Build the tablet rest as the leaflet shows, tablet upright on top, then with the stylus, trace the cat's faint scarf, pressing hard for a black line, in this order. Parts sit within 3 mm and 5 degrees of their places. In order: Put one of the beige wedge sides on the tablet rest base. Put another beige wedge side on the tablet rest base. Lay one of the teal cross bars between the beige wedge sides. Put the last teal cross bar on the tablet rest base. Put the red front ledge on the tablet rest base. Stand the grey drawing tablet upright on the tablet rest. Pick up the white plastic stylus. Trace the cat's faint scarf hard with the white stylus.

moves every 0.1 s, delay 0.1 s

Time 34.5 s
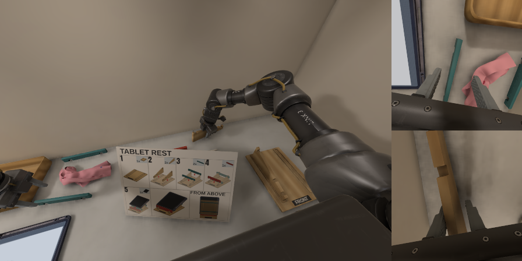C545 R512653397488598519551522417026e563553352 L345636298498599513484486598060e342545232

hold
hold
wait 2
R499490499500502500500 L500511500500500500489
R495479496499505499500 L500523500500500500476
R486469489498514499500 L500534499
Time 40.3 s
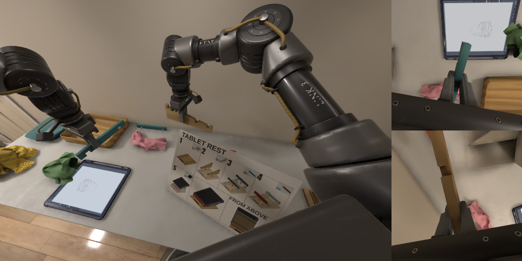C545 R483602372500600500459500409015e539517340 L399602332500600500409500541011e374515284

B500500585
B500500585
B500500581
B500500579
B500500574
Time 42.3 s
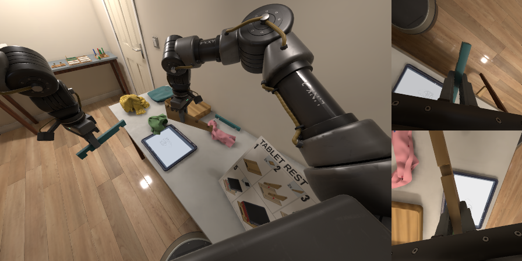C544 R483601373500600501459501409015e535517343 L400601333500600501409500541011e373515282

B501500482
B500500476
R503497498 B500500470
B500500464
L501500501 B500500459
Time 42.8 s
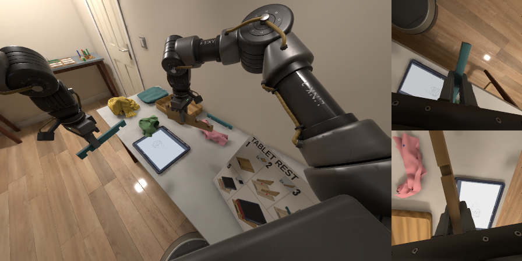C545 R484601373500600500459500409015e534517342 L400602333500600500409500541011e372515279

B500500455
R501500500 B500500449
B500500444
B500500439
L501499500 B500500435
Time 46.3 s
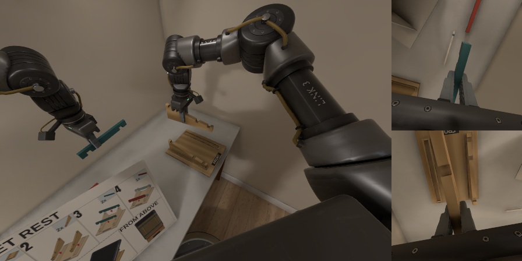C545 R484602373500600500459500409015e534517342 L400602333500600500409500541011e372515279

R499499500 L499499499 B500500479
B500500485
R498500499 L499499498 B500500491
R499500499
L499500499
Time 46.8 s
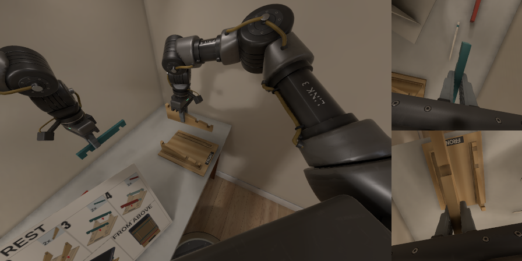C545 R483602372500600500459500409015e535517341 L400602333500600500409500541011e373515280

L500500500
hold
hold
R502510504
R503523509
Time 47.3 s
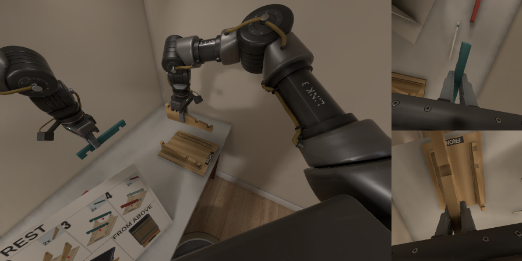C545 R483602373500600500459500409015e535517341 L400602333500600500409500541011e373515280

R505539516500501500500
R506548521
R507553522500502500500
R506551521
R505546518
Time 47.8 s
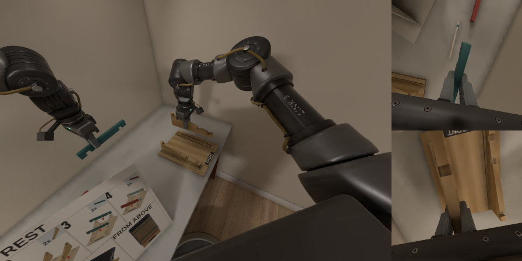C545 R486623381500600499457499410015e533531345 L400602333500600500409500541011e373515280

R504539515501501500500
R503532513
R503526510
R502519507
R502513504
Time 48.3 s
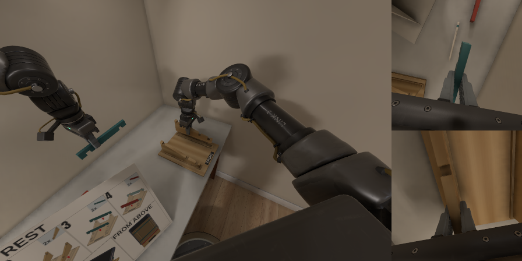C545 R488641388500600500456500410015e529547346 L400602333500600500409500541011e373515280

R501509502
R500507500
R500504499
hold
hold
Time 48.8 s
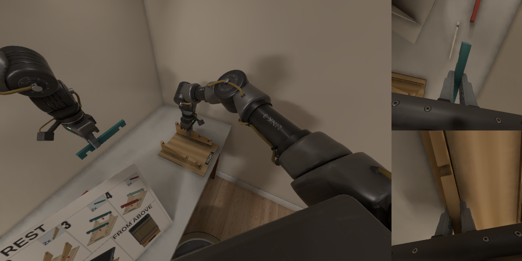C545 R488645389500600500456500410015e527551346 L400602333500600500409500541011e373515280

R500499500
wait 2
R500501499498501501500
R501502499495501502500
R502504499493501503500
R501505499493501503500
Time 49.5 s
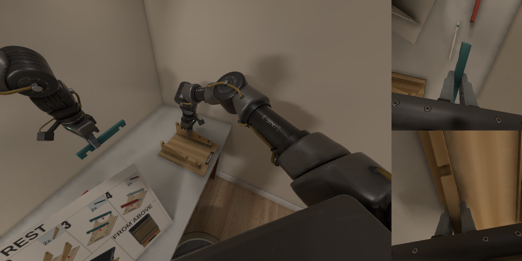C545 R488645389499600496456495411015e527552346 L400602333500600500409500541011e373515280

R501506499494501503500
R500504500
R501503500
R500501501
R499500502
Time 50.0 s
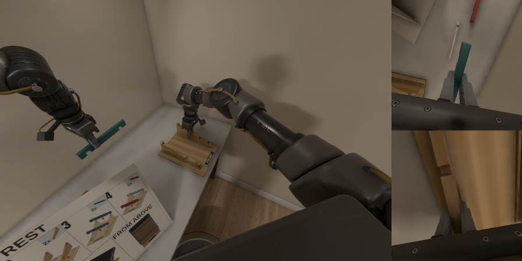C545 R489648389495599489455488412015e525556345 L400602333500600500409500541011e373515280

R499500502
R499501501502500499500
R500502500505500498500
R500502500507500497500
R500501500507500497500
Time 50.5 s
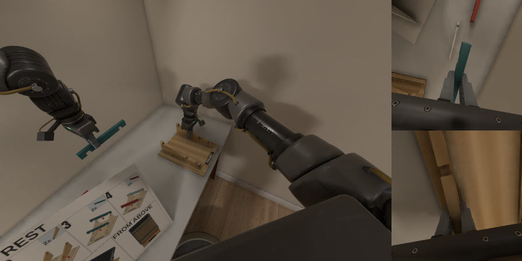C545 R488648389497600493455493411015e524557345 L400602333500600500409500541011e373515280

R500502500506500498500
R500502500
R500503500
hold
hold
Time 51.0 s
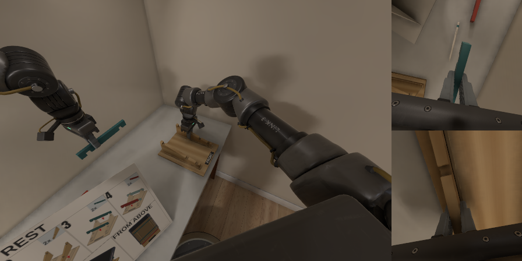C545 R488650389499600500455499411015e527555346 L400602333500600500409500541011e373515280

hold
hold
R500500500
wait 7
R500500500500500500526 L510504506
L521509513
L535514522500501500500
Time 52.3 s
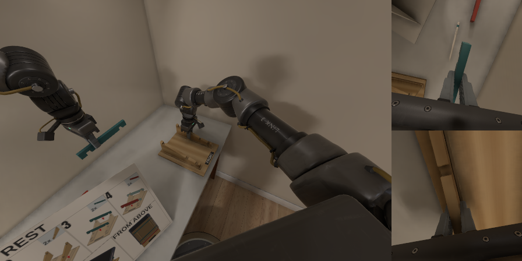C545 R488650389499600500455500411015e527555346 L401602333500600500409500541011e374516281

L545517528
L550520531
R501498500 L552522532e546515535
R501489500 L552522532501501500500e550516533
R502477500 L552521531e553517530
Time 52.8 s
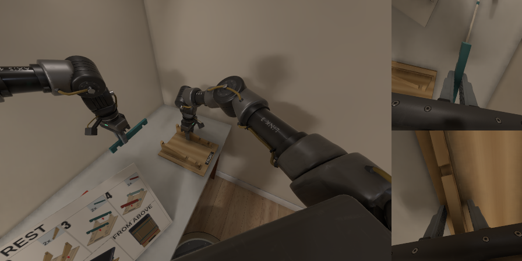C545 R488649389499600500455499411041e527555346 L422611347500600499409500542011e391522297

R511465499 L551520531501501500500
R523459498500500500507 L549520530501501500500
R539461497 L547520529
R550470496500501500513 L543518526501501500500
R556479496 L536516523
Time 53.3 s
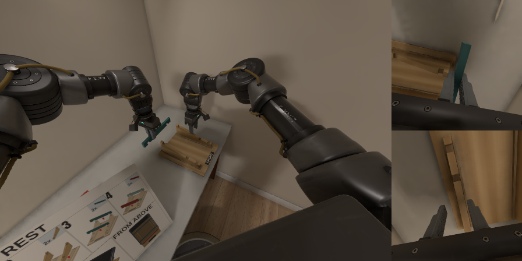C545 R497634389500600500455500411042e540542349 L447622362500600500410500544011e419533311

R559484496500500500504e558479500 L529515519
R555487496e551483497 L519515513
R551489496 L510514507
R540491497 L503509503
R529494498499500499500
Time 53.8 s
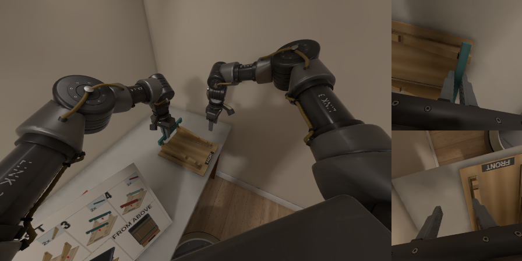C545 R523626387499600501455500411058e567533349 L459629371500600500410500544011e438542314

R515497499
R505499499500500499503
R500500500500500500500
R499500500
hold
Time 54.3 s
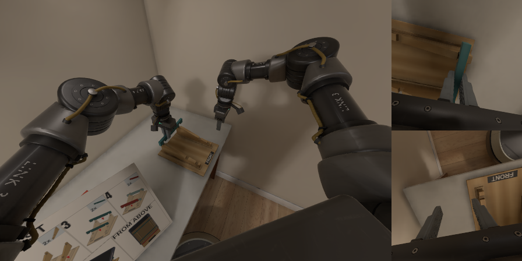C545 R531624387500600500455500411058e574531348 L459630371500600500410500544011e438543314

hold
hold
L501503499
L502505498500501500500
L502506498
L501504500
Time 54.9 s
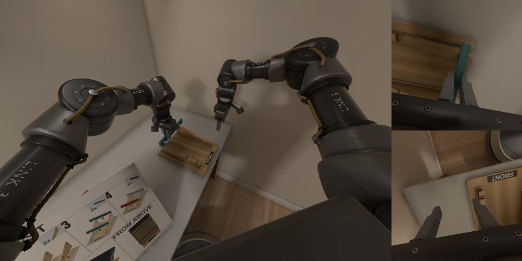C545 R531624387500600500455500411061e574531348 L460631371500600500410500544011e438544314

L500504500
L500504500
L499503499
hold
L499502499
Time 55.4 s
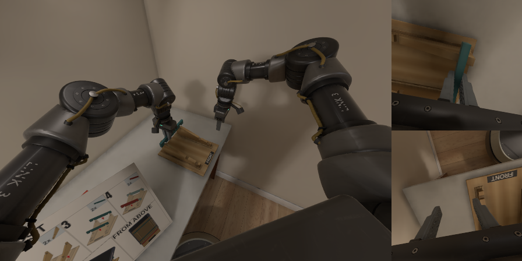C545 R531624387500600500455500411061e574531349 L460633371501600501411500545011e438545314

hold
hold
L499498499
L499496499
hold
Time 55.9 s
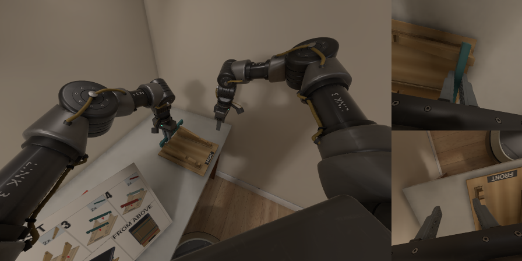C545 R531624387500600500455500411061e574532349 L460633371500600501411500545011e438545314

L500499500
L500502500
L500504500
hold
L500502500
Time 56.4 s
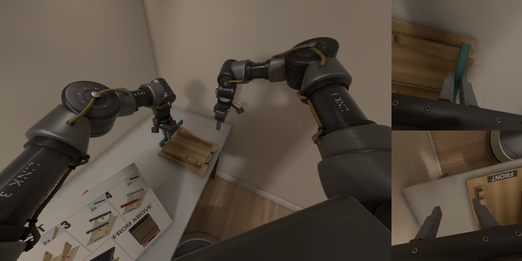C545 R531624387500600500455500411061e574531349 L460633371500600500411500545011e439545314

hold
hold
hold
hold
L499501499
L499502499
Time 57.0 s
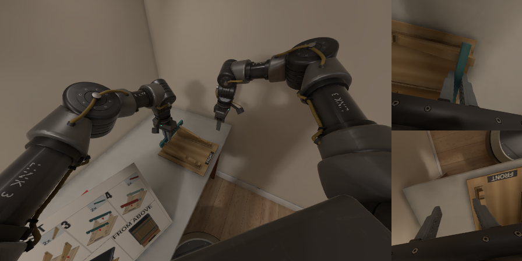C545 R531624387500600500455500411061e574531348 L460634371500600500411500545011e439546314

L499504499499499500500
L500505500
L500505500
L500503500
L499502500
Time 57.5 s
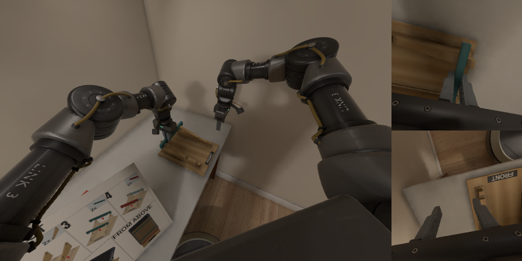C545 R531624387500600500455500411061e574531348 L460636370500600499410500544011e440547314

hold
L498501501
L498502501
hold
L500502500
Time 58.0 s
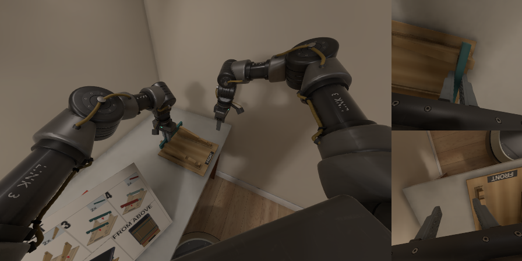C545 R531624387500600500455500411061e574531348 L459636371500600499410500544011e440548314

L500502500
L500503499
L500503500
L500504500
hold
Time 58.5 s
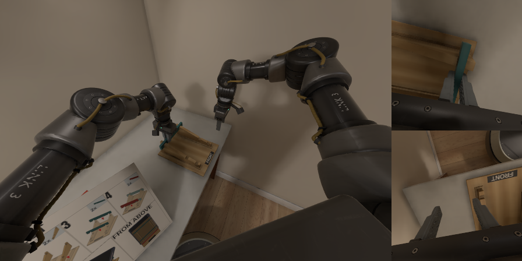C545 R531624387500600500455500411061e574531348 L459638371500600499410500544011e440549314

hold
hold
L500501500500500500529
hold
hold
hold
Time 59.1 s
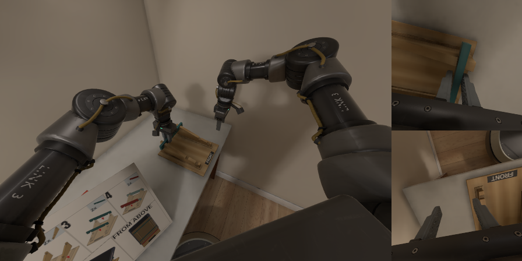C545 R531624387500600500455500411061e574531349 L459638371500600499410500544025e440550314

hold
L500499499
L500495499
L500487500
L500478500500500500504
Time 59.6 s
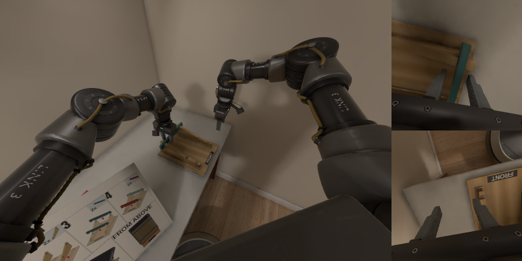C545 R531624387500600500455500411061e574531348 L459637371500600499410500544040e440549314

L500471500
L500471500501500500516
L500476499
L500485500
L500493500
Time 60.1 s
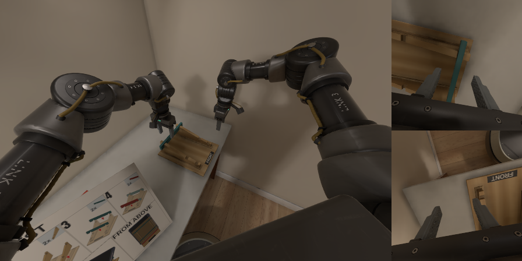C545 R531624387500600500455500411061e574531349 L459625371500600500410500544060e438541314

hold
hold
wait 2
B500500506
B500500516
B500500529
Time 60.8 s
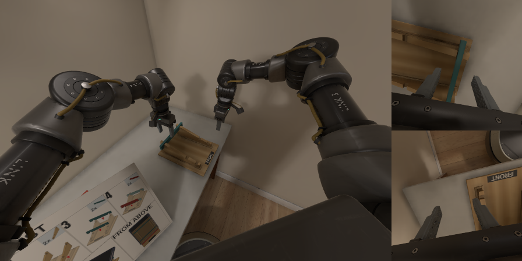C545 R531624387500600500455500411061e574531348 L459624371500600500410500544060e438540314

R497499500 L497500499 B500500540
B500500551
B500500560
B500500567
R499500499 L499499500 B500500574
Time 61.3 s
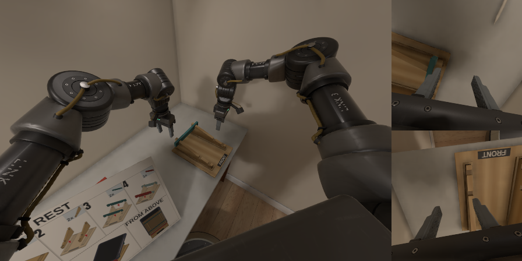C545 R531624387500600500455500411061e574531348 L459624371500600500410500544060e438539313

B500500578
B500500581
R499499500 L499500499 B500500582
B500500582
B500500579
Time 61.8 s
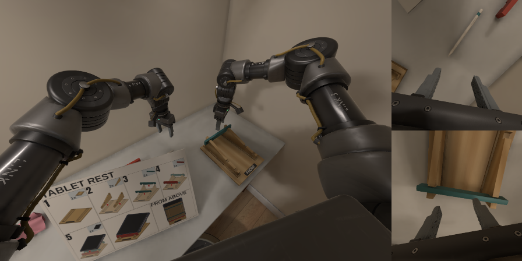C545 R531624387500600500455500411061e573531348 L458624371500600500410500544060e437539313

B500500574
B500500570
R501500499 B500500562
L501500500 B500500552
B500500542
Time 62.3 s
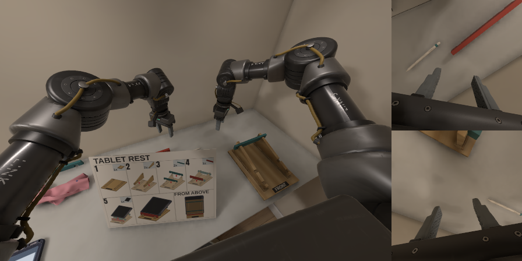C545 R531624387500600500455500411061e574531348 L459624371500600500410500544060e437539313

R502500500 B500500531
L502499500 B500500519
R502500500 B500500508
L503499500
hold
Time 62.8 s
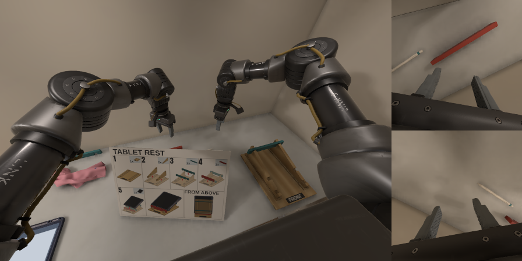C545 R531624387500600500455500411061e574532349 L459624371500600500410500544060e438540314

hold
R500499499
hold
hold
L500500500
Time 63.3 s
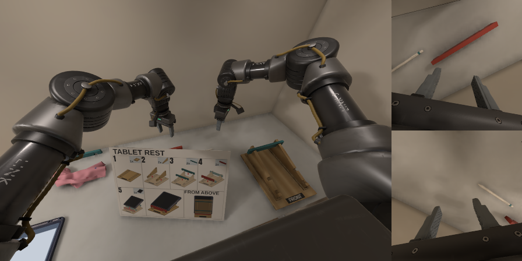C545 R531624387500600500455500411061e574531348 L459624371500600500410500544060e438540314

hold
hold
R498500499 L498500499
R488502496500496500500 L488501495500502501500
R476504492500492500500 L476502490501504502497
